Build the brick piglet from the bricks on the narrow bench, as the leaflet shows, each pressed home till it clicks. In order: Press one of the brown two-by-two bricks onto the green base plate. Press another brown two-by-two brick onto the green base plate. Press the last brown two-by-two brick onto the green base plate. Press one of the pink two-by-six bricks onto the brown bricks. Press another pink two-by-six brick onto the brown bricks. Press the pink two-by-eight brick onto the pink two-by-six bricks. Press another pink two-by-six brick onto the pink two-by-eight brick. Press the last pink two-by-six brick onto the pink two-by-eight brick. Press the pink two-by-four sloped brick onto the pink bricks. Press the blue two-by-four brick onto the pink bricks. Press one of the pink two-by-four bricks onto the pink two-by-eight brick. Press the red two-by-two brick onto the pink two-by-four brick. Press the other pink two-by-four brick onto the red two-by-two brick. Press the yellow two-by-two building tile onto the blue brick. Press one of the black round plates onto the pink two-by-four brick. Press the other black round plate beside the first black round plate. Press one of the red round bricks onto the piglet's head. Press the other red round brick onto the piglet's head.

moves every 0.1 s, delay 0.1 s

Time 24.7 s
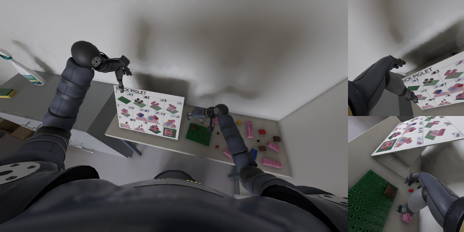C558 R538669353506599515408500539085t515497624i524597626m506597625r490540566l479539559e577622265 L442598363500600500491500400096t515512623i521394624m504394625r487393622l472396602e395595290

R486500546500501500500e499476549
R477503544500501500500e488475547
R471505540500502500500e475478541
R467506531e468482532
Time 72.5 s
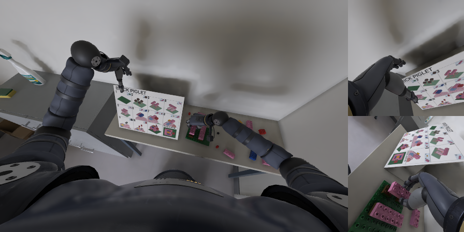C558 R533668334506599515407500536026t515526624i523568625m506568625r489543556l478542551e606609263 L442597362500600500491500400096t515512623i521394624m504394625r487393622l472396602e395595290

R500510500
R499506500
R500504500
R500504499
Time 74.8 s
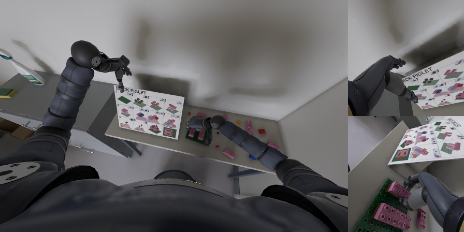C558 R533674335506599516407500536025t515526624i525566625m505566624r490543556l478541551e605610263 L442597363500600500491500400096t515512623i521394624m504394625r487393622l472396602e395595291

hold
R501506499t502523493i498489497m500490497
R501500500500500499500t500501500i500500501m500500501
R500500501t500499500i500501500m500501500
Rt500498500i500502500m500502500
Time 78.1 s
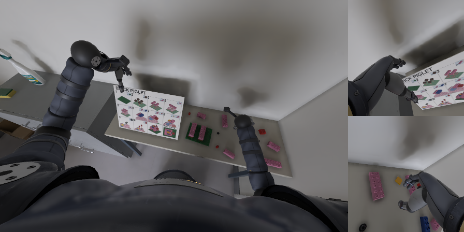C558 R611666337507600500590494544043t515517624i524576625m506576625r490540566l479539560e583625245 L442598362500600500491500400096t515512623i521394624m504394625r487393622l472396602e395595290

R536506502501532503500
R535506502501532502500
R531506502500530502500
R528505501500526502500
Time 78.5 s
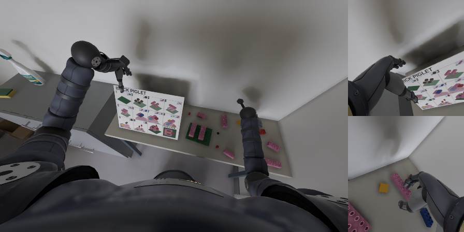C558 R625669338502600499600498498043t515517624i524576625m506576625r490540566l479539560e581623259 L442598362500600500491500400096t515512623i521394624m504394625r487393622l472396602e395595290

R522505501501521501500
R517504500501516500500
R509503500500508500500
hold
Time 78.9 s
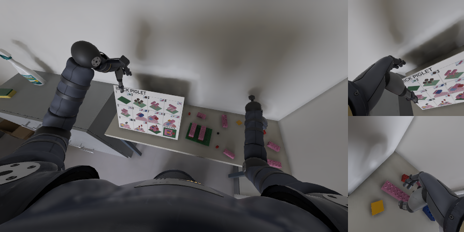C558 R633671338501600500597500475043t515517624i524576625m506576625r490540566l479539560e581620267 L442598362500600500491500400096t515512623i521394624m504394625r487393622l472396602e395595290

R500499500500500500500
hold
R500501500
R501508501
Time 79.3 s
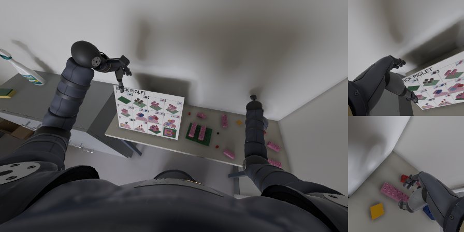C558 R633671338500600500597500475043t515517624i524576625m506576625r490540566l479539560e581620268 L442598362500600500491500400096t515512623i521394624m504394625r487393622l472396602e395595290

R501515501500501500500t500502500i500498500m500498500
R501517501t501505500i499498500m500499500
R500516501t500503500i500497500m500498500
R500510500t500504500i500496500m500496500
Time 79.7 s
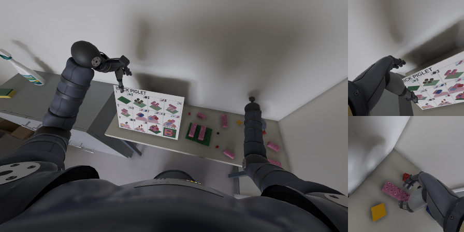C558 R633677338500600500596500474039t515520624i524574625m506575625r490540566l479539560e581619269 L442598362500600500491500400096t515512623i521394624m504394625r487393622l472396602e395595290

R500505500t500504500i500496500
Ri500496500m500496500
Rt500504500i500496500m500496500
R500500500t500504500i500496500m500496500
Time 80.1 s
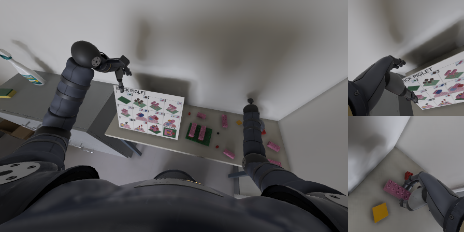C558 R633679338500600500597500474031t515524624i524570625m506570625r490540566l479539560e581619269 L442598362500600500491500400096t515512623i521394624m504394625r487393622l472396602e395595290

Rt500499500i500496500m500496500
Rt500503499i500499500m501500500
Rt501510498i499497499m500497499r500500498l500501498
R500499500t501518496i499495499m500495498r500500497l501500497
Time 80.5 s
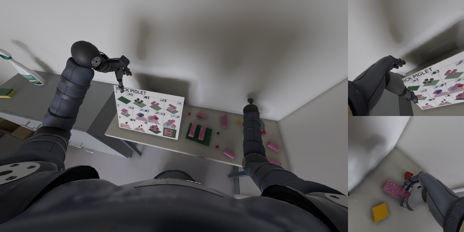C558 R633679338500600500597500474028t515525624i524568625m506569625r490540565l479539559e581619269 L442598362500600500491500400096t515512623i521394624m504394625r487393622l472396602e395595290

R500491500t501517495i499493498m500493497l501500497
R498482500500499500500t501517496i499491498m500492498r500500497l501500497
R487477498500495500500t501516496m500491497r500500497
R474476497500489500500l500500498e495511480
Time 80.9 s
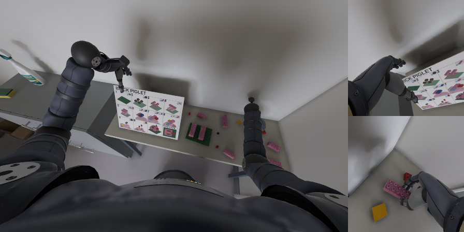C558 R632674338501600500597500475026t515527624i524568625m507569625r490540562l479539556e580620267 L442598362500600500491500400096t515512623i521394624m504394625r487393622l472396602e395595290

R460479496500483500500r500500497l500500498e492513473
R452483495500479500500e491512470
R444487495499475500500r500501497l500501498e494511467
R439490495499471500500e496509467
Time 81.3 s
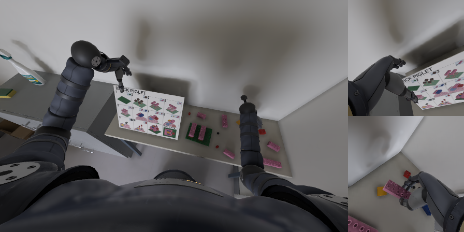C558 R611665336501600500600499507026t515526624i524568625m507568625r490540558l479540553e577626254 L442598362500600500491500400096t515512623i521394624m504394625r487393622l472396602e395595290

R437494494500469501500e496507468
R437496494500469501500r499501499l500501499e496505472
R436497495500469501500e497503477
R436498495500469500500
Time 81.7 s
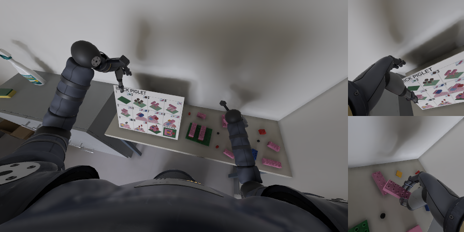C558 R587663334501600500589499545026t515526624i524568625m507568625r490541557l478541552e575628242 L442598362500600500491500400096t515512623i521394624m504394625r487393622l472396602e395595290

R437501495500469501500t502516496r500501499l500501499
R438503495499469501500
R444504495500471501500
R451504496500474501500e504499497
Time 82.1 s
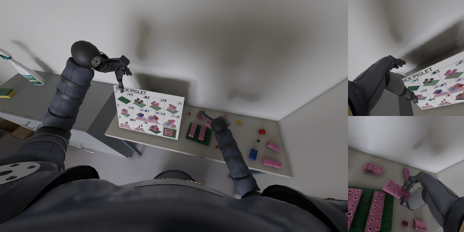C558 R560663332501600500559500580026t516526624i524568625m507568625r490542556l478542551e574628237 L442598362500600500491500400096t515512623i521394624m504394625r487393622l472396602e395595290

R461504496500480501500e505499501
R471505498500485500500
R485503499500492500500
R495501500
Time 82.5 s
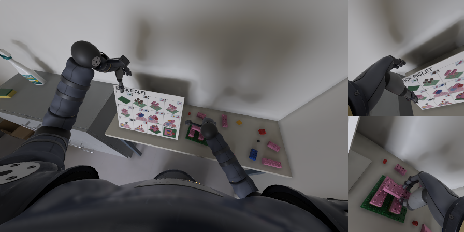C558 R545665330501600500535500594026t516526624i524568625m507568625r490542556l478542551e575628237 L442598362500600500491500400096t515512623i521394624m504394625r487393622l472396602e395595290

hold
R501500500500500501500
hold
hold
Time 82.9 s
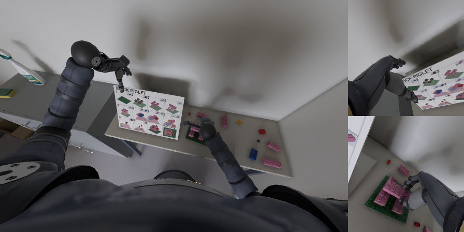C558 R545665330500600500535500594026t516526624i524568625m507568625r490542556l478542551e576628237 L442598362500600500491500400096t515512623i521394624m504394625r487393622l472396602e395595290

hold
R500502500
R500504499501500500500
R500504499
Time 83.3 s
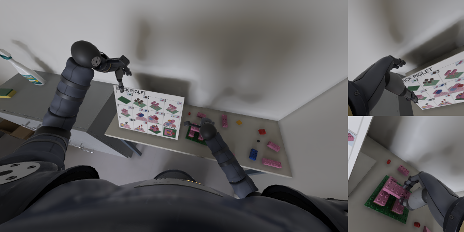C558 R545666330500600501534500594026t516526624i524568625m507568625r490542556l478542551e576628237 L442598362500600500491500400096t515512623i521394624m504394625r487393622l472396602e395595290

R500503500
R500503500
R500503500
hold
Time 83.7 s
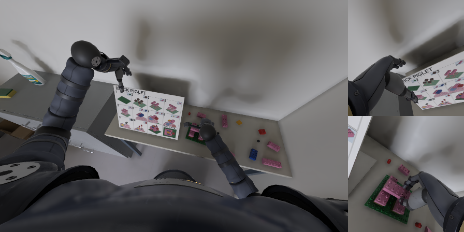C558 R545667330500600501535499594026t516526624i524568625m507568625r490542556l478542551e576628236 L442598362500600500491500400096t515512623i521394624m504394625r487393622l472396602e395595290

hold
R499502499
R499501498
hold
hold
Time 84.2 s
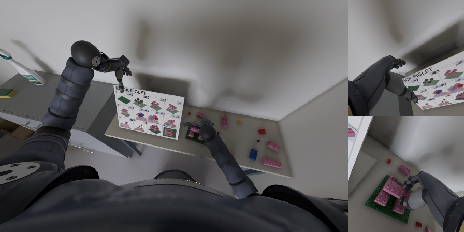C558 R544667330500600501535499594026t516526624i524568625m507568625r490542556l478542551e576628236 L442598362500600500491500400096t515512623i521394624m504394625r487393622l472396602e395595290

hold
R500501500t502527490i499486496m499487495
R500502501t504540482i498479493m499480492
R500505501t505541480i497479492m499480491
R500507500t505542480i497478492m499479491r500501500
R501509499m498479491
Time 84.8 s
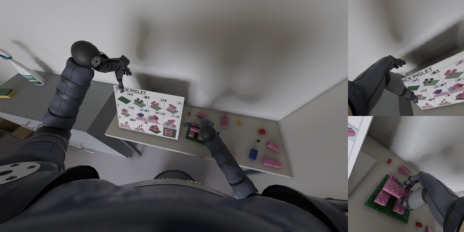C558 R544668331500600501535499594025t516527624i524567625m507567624r490542556l478542551e575628236 L442598363500600500491500400096t515512623i521394624m504394625r487393622l472396602e395595290

R501512499
R500513499
R501514498
R501515498
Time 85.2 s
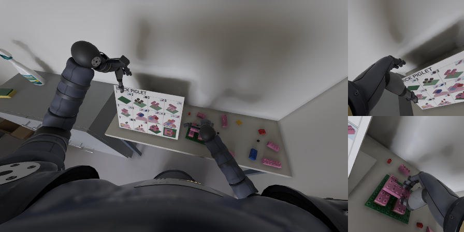C558 R545668331500600502535498594024t516527624i525567625m506567624r490543556l478542551e576628236 L442598363500600500491500400096t515512623i521394624m504394625r487393622l472396602e395595290

hold
hold
R501512499t504540481i496480493m499481492
R501506499499500500500t502521494i498490498m500490497
R500500500500500500500t500499500i501500500m500499500
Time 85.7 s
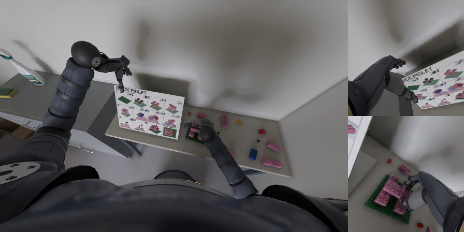C558 R544668331500600502535498594025t515527624i524567625m506567625r490543556l478542551e576628236 L442598363500600500491500400096t515512623i521394624m504394625r487393622l472396602e395595290

R500500500t500498500i501501500m500501500
R500500500t500498500i501503500m500502500
Rt500498500i500504500m500504500
Rt500493500i499507500m500507500r500499502l500499502
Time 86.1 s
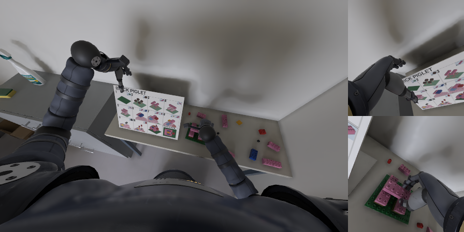C558 R544668330500600502535498594033t515523624i526571625m506571625r490543556l478542551e575628235 L442597362500600500491500400096t515512623i521394624m504394625r487393622l472396602e395595290

Rt500494500i499504500r500497504l501498503
R500498501t500497500i499502500m500502500r500498506l501498506
R500487501i499500500r500500504l500499503
R502477499500501500500t500496500i499504500m500503500r500500503l500500502
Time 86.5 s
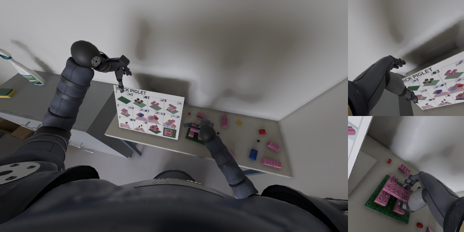C558 R544666330500600502535498594041t515519624i524574625m506575625r490541562l478540556e575628235 L442598362500600500491500400096t515512623i521394624m504394625r487393622l472396602e395595290

R514479493500504500500t500488500i499513500m500513500r500500502l500500502
R528487487500508500500t500480500i500520500m500521500r500500502e513497487
R540493481500513500500t500476499i500525499m500525500r500500502e516495480
R546497479500516500500t500480498i500519498m500520500r500500502l500500502
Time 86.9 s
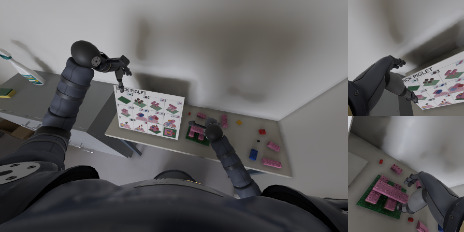C558 R555659325500600502545498589080t515500625i524595626m506595625r490541564l478540558e580627231 L442598362500600500491500400096t515512623i521394624m504394625r487393622l472396602e395595290

R551499477500519500500i500510499m500511500
R553501475500522500500t500495499r500499501l501500501
R555502474499524500500i500501500
R555503474499524500500e506494479
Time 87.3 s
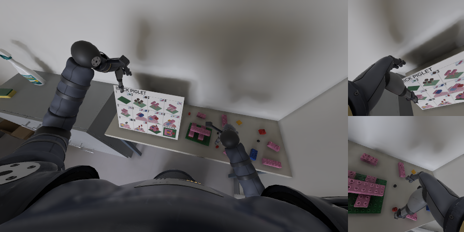C558 R581660313500600502574499568096t515488623i524606624m506606625r490540566l479540559e583624219 L442598362500600500491500400096t515512623i521394624m504394625r487393622l472396602e395595290

R555504475499523500500e507493481
R555505475500523499500e504494483
R555506474499523499500e502496486
R554507474499523500500e501497490
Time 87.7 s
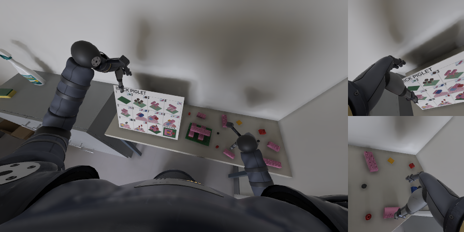C558 R601661304500600501590499543096t515488623i524606624m506606625r490540566l479540559e585622212 L442598362500600500491500400096t515512623i521394624m504394625r487393622l472396602e395595290

R554508475499524500500e501497494
R555509475500524500500e501498497
R555510475500523499500e502500501
R553510475499522499500e503501504
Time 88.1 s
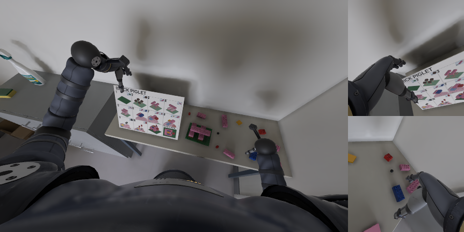C558 R628666291500600501600500504096t515488623i524606624m506606625r490540566l479540559e586621210 L442598362500600500491500400096t515512623i521394624m504394625r487393622l472396602e395595290

R548510478499521500500e504501508
R541511481500519500500e504501510
R533510485499516499500e504501510
R525508489499512499500
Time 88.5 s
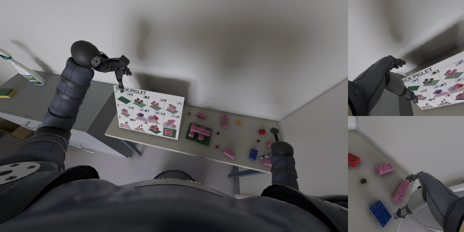C558 R644670284500600500598500478096t515488623i524606624m506606625r490540566l479540559e588621214 L442598362500600500491500400096t515512623i521394624m504394625r487393622l472396602e395595290

R514505494
hold
R499500499500500500500
hold
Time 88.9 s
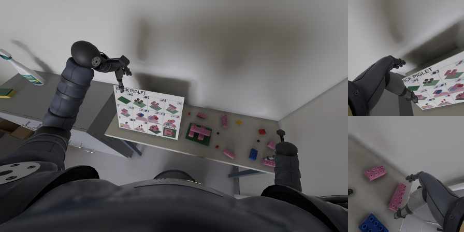C558 R647671283500600500597500475096t515488623i524606624m506606625r490540566l479540559e588622215 L442598362500600500491500400096t515512623i521394624m504394625r487393622l472396602e395595290

R500500500
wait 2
R500503501
R500507501
R500511500
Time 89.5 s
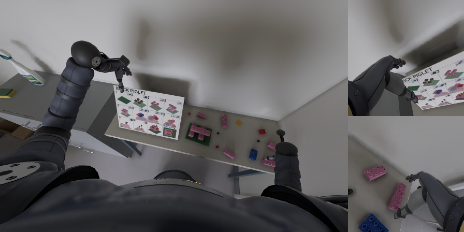C558 R647672283500600500597500475096t515488623i524606624m506606625r490540566l479540559e588622215 L442598362500600500491500400096t515512623i521394624m504394625r487393622l472396602e395595290

R500513500i500499500
R500514500
R500512500t500511502i500495501m500495500
R500508499i500492501
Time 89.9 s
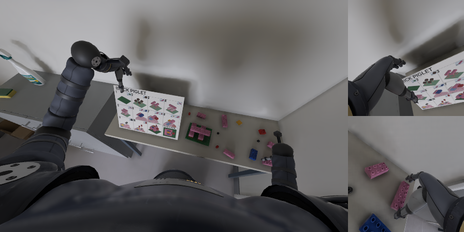C558 R647678283500600500597500475096t515490623i524604625m506605625r490540566l479540559e587622216 L442598362500600500491500400096t515512623i521394624m504394625r487393622l472396602e395595290

R500504500i500492501m500495500
Rt500501500i500499500m500495500
Rt500508501i500496501m500498500
Rt500515502i499493502m500495501r500501498l500500498
Rt501522502i499489502m500492501r500500497
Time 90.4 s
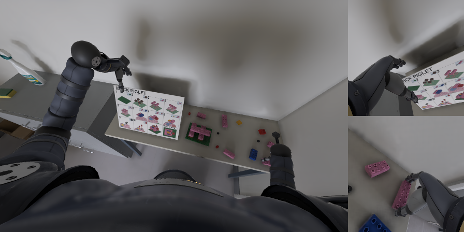C558 R647679283500600500597500475091t515494624i524601625m506601625r490540565l479540559e587623216 L442598362500600500491500400096t515512623i521394624m504394625r487393622l472396602e395595290

Rr500500497l501500497
Rt501521502i500488502m500491500r500500497
R500498499r500500497l501500498
R500490500r500500497l500500498
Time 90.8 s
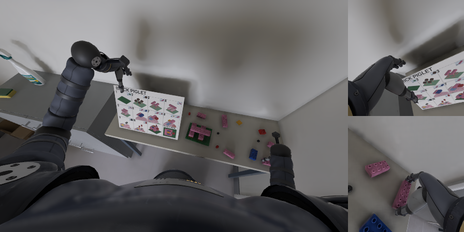C558 R647679283500600500597500475090t515495624i524600625m506601625r490540561l479540556e587622216 L442598362500600500491500400096t515512623i521394624m504394625r487393622l472396602e395595290

R498482502500498500500
R491478505500493500500i499489502r500500497l500500498
R484479508500487500500e505494486
R477481513500482500500r500501498l500501498e506493484
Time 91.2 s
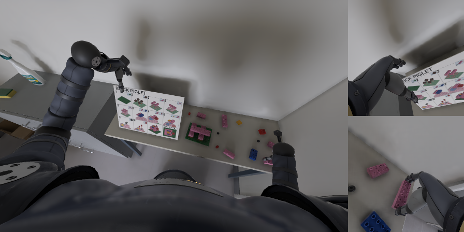C558 R644672284500600500598500482090t515495624i524601625m506601625r491540559l479540554e588621213 L442598362500600500491500400096t515512623i521394624m504394625r487393622l472396602e395595290

R472483516500477500500e506492483
R467486518500472500500e507490482
R464488520500468500500r499501499l500501499e511488482
R462490521501467500500e514488486
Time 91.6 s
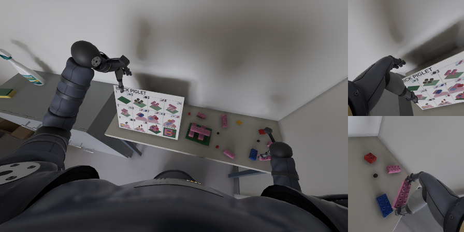C558 R631665291501600500598500519090t515495624i524601625m506601625r491541557l479541552e591617206 L442598362500600500491500400096t515512623i521394624m504394625r487393622l472396602e395595290

R462491521501467501500e517487490
R462492520500467501500r500501499e519486494
R462493521500468500500e521486499
R462495521500468500500
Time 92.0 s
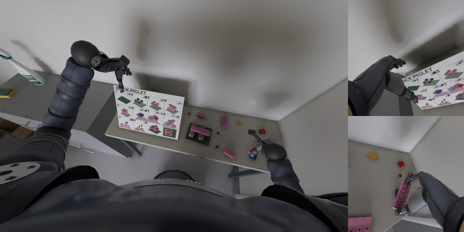C558 R615661300501600500577500563090t515495624i524601625m506601625r490542556l478542551e599611203 L442598362500600500491500400096t515512623i521394624m504394625r487393622l472396602e395595290

R462495522500467501500
R462495522501467501500
R462496522501467501500
R462497522500467501500
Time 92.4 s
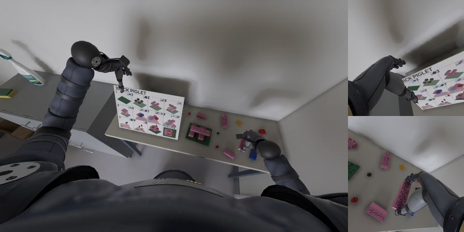C558 R596659310500600500533500594090t515495624i524601625m506601625r490542556l478542551e610606209 L442598362500600500491500400096t515512623i521394624m504394625r487393622l472396602e395595290

R462498522500468500500
R462498522500468500500
R462498522500467501500
R463499523500467501500
